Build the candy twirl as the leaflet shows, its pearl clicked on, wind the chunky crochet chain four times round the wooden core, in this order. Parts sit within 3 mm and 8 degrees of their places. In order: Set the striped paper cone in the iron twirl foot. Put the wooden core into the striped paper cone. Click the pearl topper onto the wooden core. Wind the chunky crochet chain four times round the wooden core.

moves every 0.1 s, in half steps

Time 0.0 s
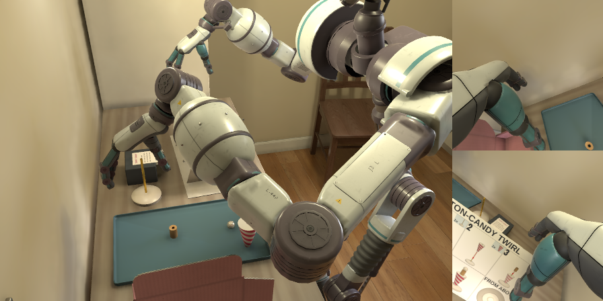C535 R466666610499600500406499465119t521486652i530630654m506630655e573679656 L444665458500600500594500535119t522514652i530370654m506370654e534641376

hold
B496499499
B486495497
B472490495
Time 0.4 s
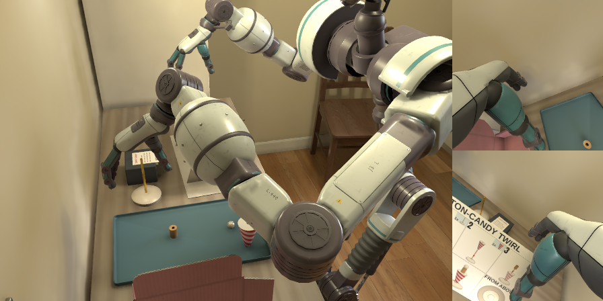C535 R468666612500600500406500465119t521486652i530630654m506630655e576679658 L446666460501600500594499535119t522514652i530370654m506370654e535641378

B459486492
B449483490
B442480488
B440479488
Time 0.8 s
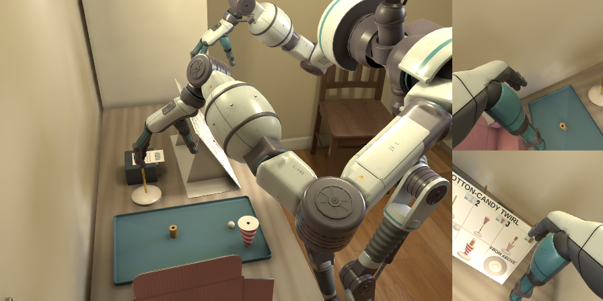C535 R490666632499600500405499468119t521486652i530630654m506630655e596679672 L463665481500600500595500532119t522514652i530370654m506370654e548641393

B442480489
B448482490
B457485491
B468489493
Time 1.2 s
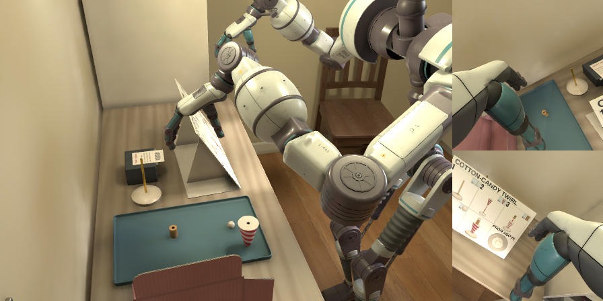C535 R511665649499600500404499471119t521486652i530630654m506630655e619679687 L480664500500600500596500529119t522514652i530370654m506370654e562641410

B482494497
hold
hold
hold
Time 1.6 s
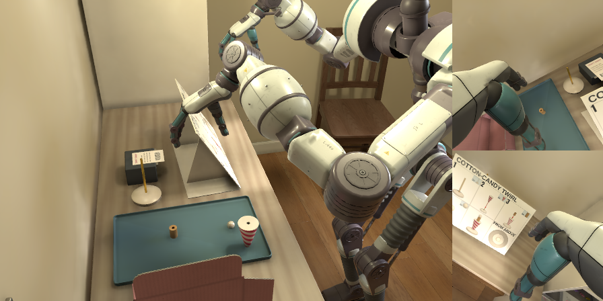C535 R513666651499600500404499471119t521486652i530630654m506630655e623679690 L481665501500600500596500529119t522514652i530370654m506370654e565641413

hold
hold
hold
hold
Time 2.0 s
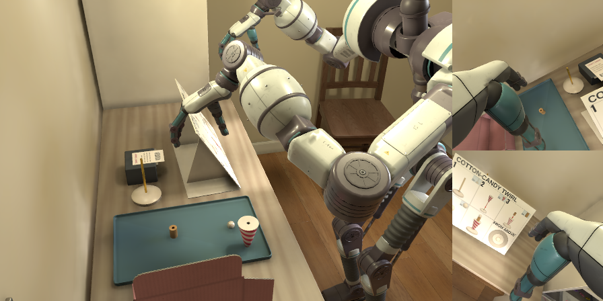C535 R513666651499600500404499471119t521486652i530630654m506630655e623679690 L482664501500600500596500529119t522514652i530370654m506370654e565641413

hold
hold
hold
hold
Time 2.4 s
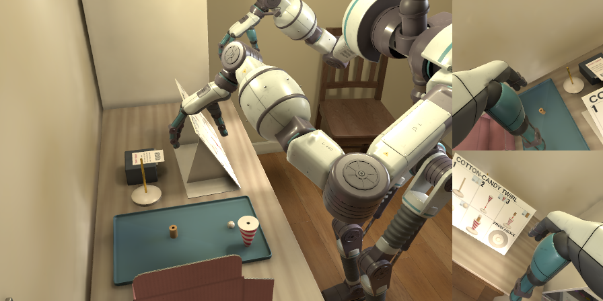C535 R513666651499600500404499471119t521486652i530630654m506630655e623679690 L481665501500600500596500529119t522514652i530370654m506370654e565641413

hold
Li502500500m501500500
Li503500500m502500500
Li503500500m503500500
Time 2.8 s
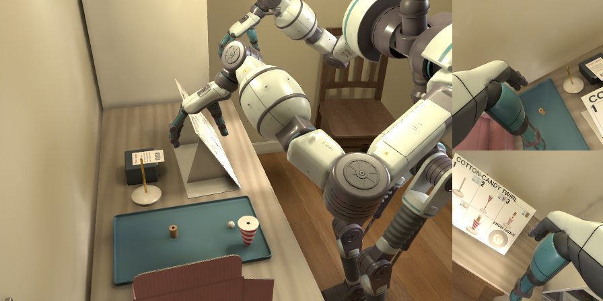C535 R513666651499600500404499471119t521486652i530630654m506630655e623679690 L481665501500600500596500529119t522514652i532371654m507370654e565641413

hold
hold
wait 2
L516522482500504500500t500499500i500504501m500501500
L536544462500508500500t500496501i500508501m500505500
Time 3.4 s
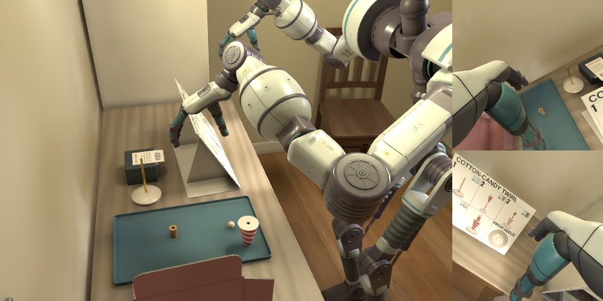C535 R513666651499600500404499471119t521486652i530630654m506630655e623679690 L482666500500600500596500528119t522513652i533372654m509370654e567642412

L554564444500510500500t500493501i500510501m500508500
L562570438500510500500t500490501i500510500m500510500
L565576439500512500500t500489501i501510500m500511500e595528432
L566576441500512500500t499489500i501509500m500511500e598520435
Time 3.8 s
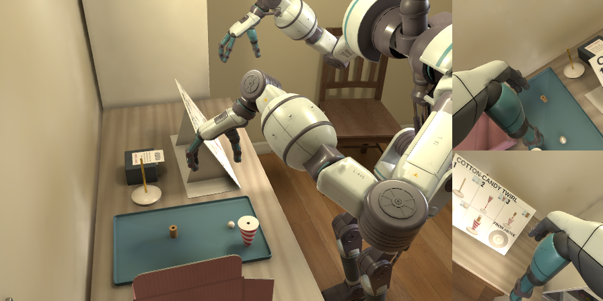C535 R513666651499600500404499471119t521486652i530630654m506630655e623679690 L494680488500600500598500520099t522502653i533385655m509381654e584649399

L566576441500512500500t499495500i500504500m500505500e602518440
L566578442502512499500t500496500i500502500m500505500e603516446
L563570448502510499500t500501500i500499500m500501500
L558562453500510500500t500494500i500502500m500503500
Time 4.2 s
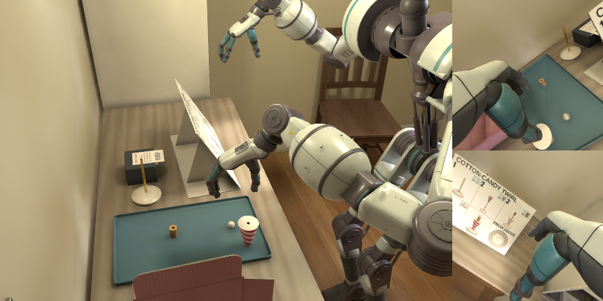C535 R513666651499600500404499471119t521486652i530630654m506630655e623679690 L508696476499600500599501512087t521496653i534390655m509389654e605652387

L548552461499508498500t500500499i500500499m500501500
L539542470499506498500t500497500i500501500m500502500
L521524484500504500500t500493500i500504500m500505500
Lt500499500i500501500m500501500
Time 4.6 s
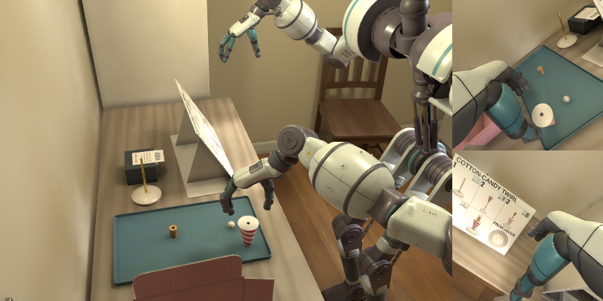C535 R513666651499600500404499471119t521486652i530630654m506630655e623679690 L516705470500600499600500507081t521492653i534392655m509391654e617653382

Li500499500
hold
L498504501
L499528503
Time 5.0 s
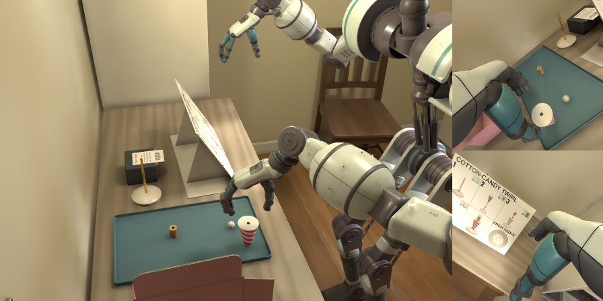C535 R513666651499600500404499471119t521486652i530630654m506630655e623679690 L516705470500600500600500507082t521493653i534391655m509391654e617653382

L500552504
L500562504e503522507
L499554503
L499546503
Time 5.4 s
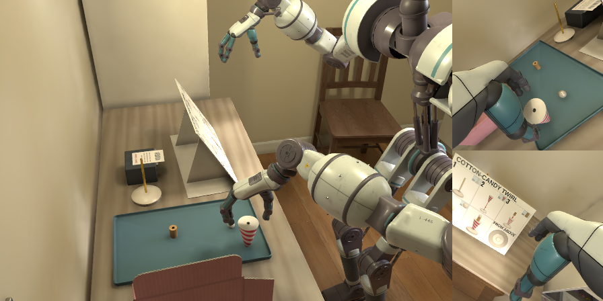C535 R513666651499600500404499471119t521486652i530630654m506630655e623679690 L516716471500600500600500507082t521493653i534391655m509391654e618657384

L501540502
L500532500
L500524500
L501514502
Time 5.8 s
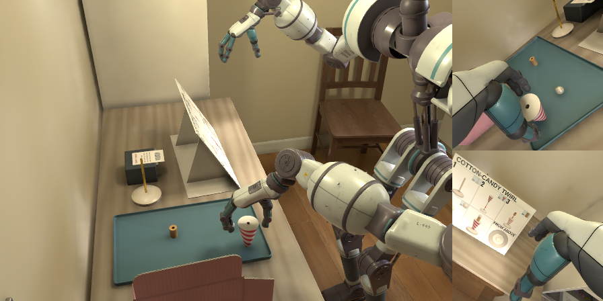C535 R513666651499600500404499471119t521486652i530630654m506630655e623679690 L516723471500600500600500507082t521493653i534391655m509391654e619661385

hold
L500500500
Lt500497500i500501500m500502500
Lt500494500i500505500m500505500
hold
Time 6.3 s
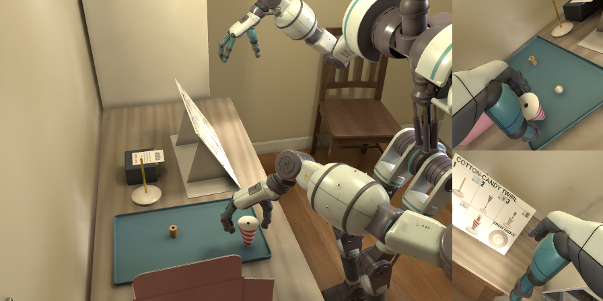C535 R513666651499600500404499471119t521486652i530630654m506630655e623679690 L516723471500600500600500507075t521489653i534394655m509394654e619661385

Lt500495500i500505500m500505500
Lt500495500i500505500m500505500
Li500505500m500505500
Lt500496500i500505500m500505500
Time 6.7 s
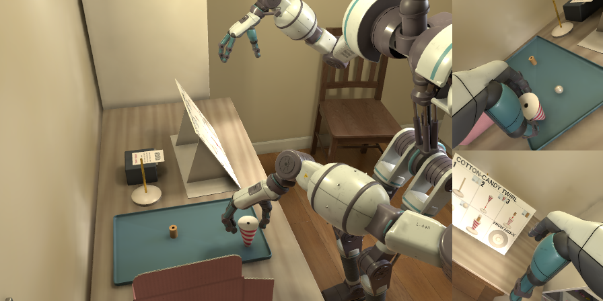C535 R513666651499600500404499471119t521486652i530630654m506630655e623679690 L516723471500600500600500507064t521484653i534400655m509400654e619661385

Lt500496500i500505500m500505500
Lt500496500i500505500m500505500
Lt500496500i500505500m500505500
Lt500496500i500505500m500505500
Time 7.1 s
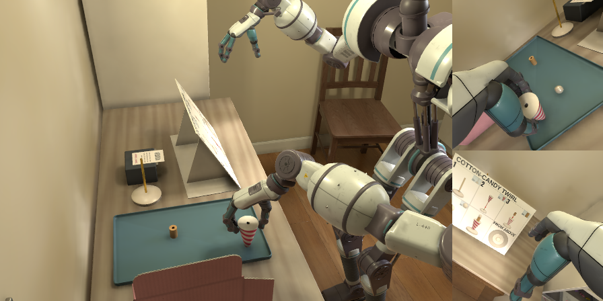C535 R513666651499600500404499471119t521486652i530630654m506630655e623679690 L516723471500600500600500507053t521480653i534406655m509406654e619661385

Lt500496500i500505500m500505500
Lt500496500i500505500m500505500
Lt500501500i500500499m500501500
Lt500497500i500501500
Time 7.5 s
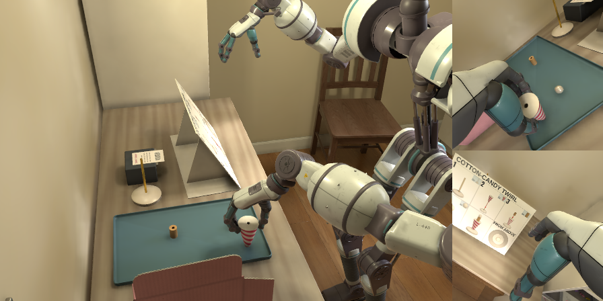C535 R513666651499600500404499471119t521486652i530630654m506630655e623679690 L516723471500600500600500507050t521480653i534408654m509410655e619661385

Lt501493499i500502499m500501499
hold
Li499504499m500503499
Li499504500
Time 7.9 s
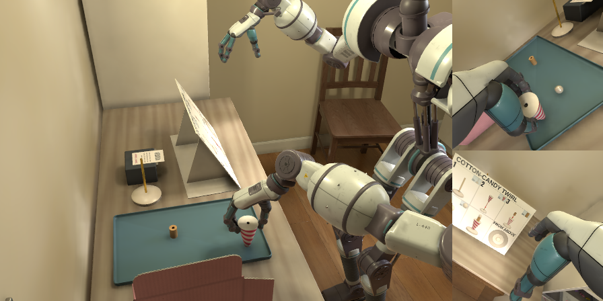C535 R513666651499600500404499471119t521486652i530630654m506630655e623679690 L516723471500600500600500507048t522477653i534408654m509409654e619661385

Lt500495500
hold
L500496500
L500476500
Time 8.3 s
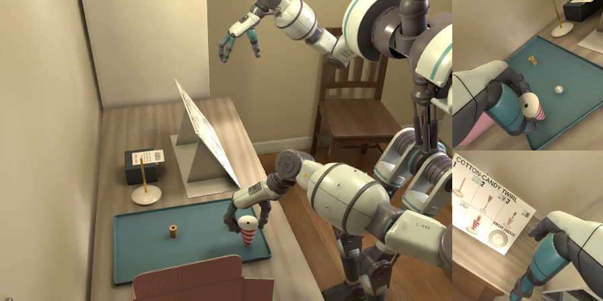C535 R513666651499600500404499471119t521486652i530630654m506630655e623679690 L516723471500600500600500507048t521478653i533409655m509410654e619661385

L498450501
L496424502e487464490
L490408502e478458490
L470404507500506500500e463460496
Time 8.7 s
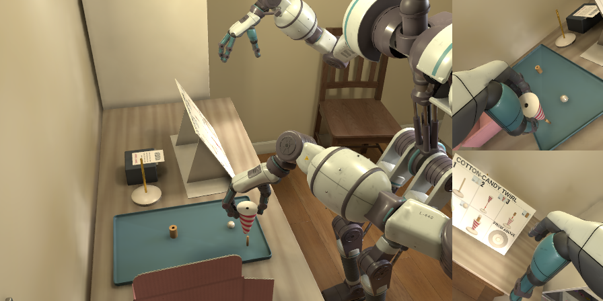C535 R513666651499600500404499471119t521486652i530630654m506630655e623679690 L514706471499600500600501507048t521478653i533409655m509410654e616655384

L447416514501512497500e447470508
L420436522502518499500e432476519
L405456527500522500500
L399474529500524500500
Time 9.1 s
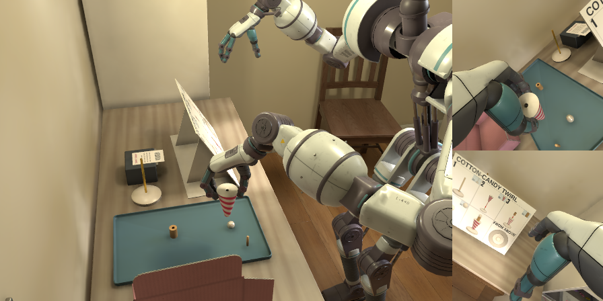C535 R513666651499600500404499471119t521486652i530630654m506630655e623679690 L498695476500600500600500493048t521478653i533409655m509410654e603650387

L395472529500524500500
L396476533501524502500
L399476538501524502500e423484545
L403478543501524502500e423482549
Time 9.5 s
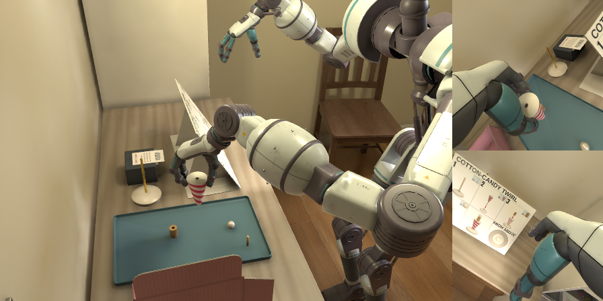C535 R513666651499600500404499471119t521486652i530630654m506630655e623679690 L476689484501600500597499475048t521478653i533409655m509410654e587648396

L404476551501524502500e422482556
L409478557501524502500
L412476563501524502500
L416478568501524502500
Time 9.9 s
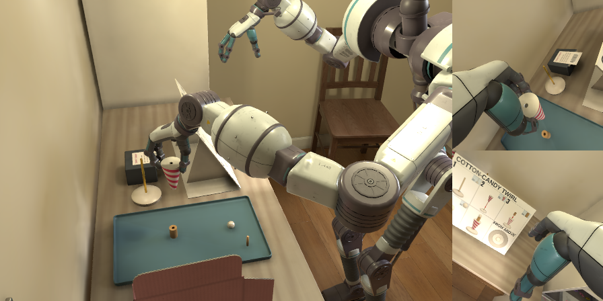C535 R513666651499600500404499471119t521486652i530630654m506630655e623679690 L457685496501600500591499459048t521478653i533409655m509410654e570644409

L421478574501524502500
L427478578501524502500
L431478583501524502500e434478584
L437478580501522502500
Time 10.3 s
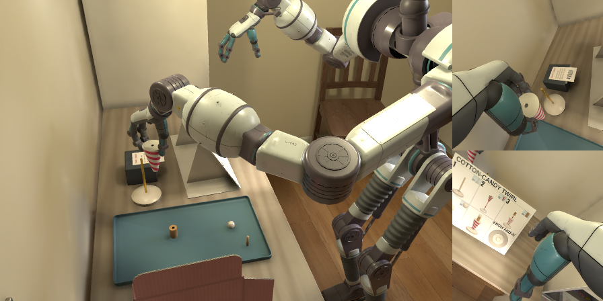C535 R513666651499600500404499471119t521486652i530630654m506630655e623679690 L442680512501600501582499443048t521478653i533409655m509410654e555640427

L442478576499520503500
L449484564499518503500
L458486553501514502500
L468488540501510502500
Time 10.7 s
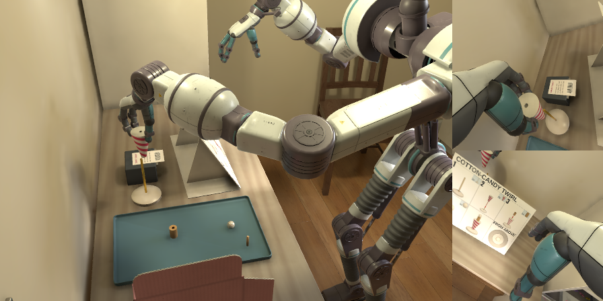C535 R513666651499600500404499471119t521486652i530630654m506630655e623679690 L432676525501600501575500434048t521478653i533409655m509410654e545637444

L475490533501508502500
L487496519500506500500
L494498507
hold
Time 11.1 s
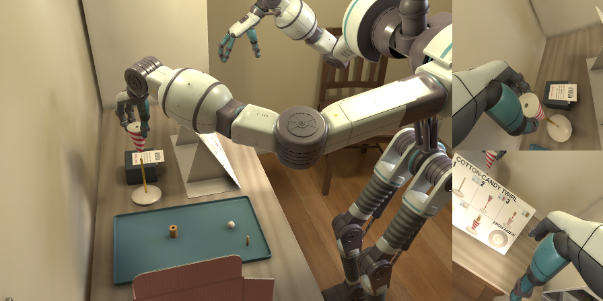C535 R513666651499600500404499471119t521486652i530630654m506630655e623679690 L430675529501600500572500431048t521478653i533409655m509410654e542635450

hold
hold
hold
L501510502
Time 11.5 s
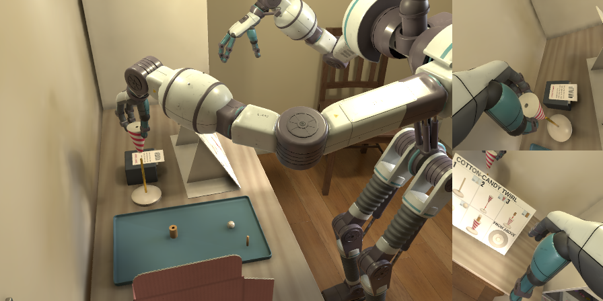C535 R513666651499600500404499471119t521486652i530630654m506630655e623679690 L430675529501600500572500431048t521478653i533409655m509410654e542635450

L499518503
L499522503
L499518503
L499516503e502502499
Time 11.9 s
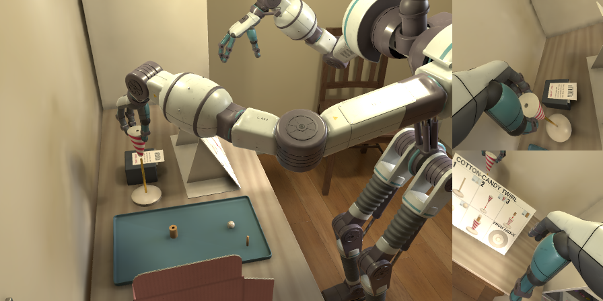C535 R513666651499600500404499471119t521486652i530630654m506630655e623679690 L429680529501600500573500431048t521478653i533409655m509410654e542637451

L500516500e502500499
L500514500
L500516500
L500516500
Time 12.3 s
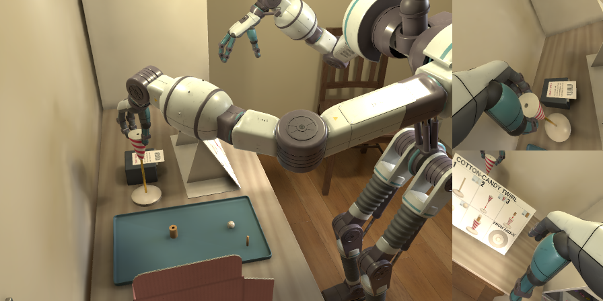C535 R513666651499600500404499471119t521486652i530630654m506630655e623679690 L429683529501600500573500431048t521478653i533409655m509410654e543638451

L500514500
L500514500
L500516500
L500510500
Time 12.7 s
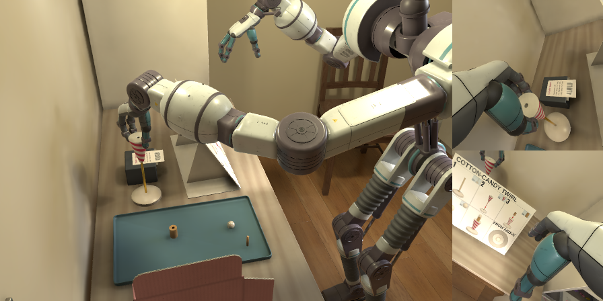C535 R513666651499600500404499471119t521486652i530630654m506630655e623679690 L429686529501600501573500431048t521478653i533409655m509410654e543640451

Lt499494499i500503500m500502500
hold
hold
L500524500
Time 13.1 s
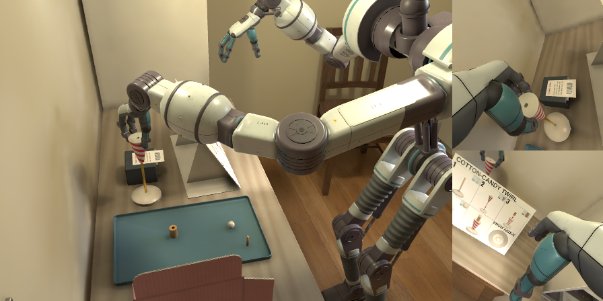C535 R513666651499600500404499471119t521486652i530630654m506630655e623679690 L429686529501600501573500431048t520477653i534409655m509409655e543640451

L499552498
L501578497
L499582498
L500582500e507534510
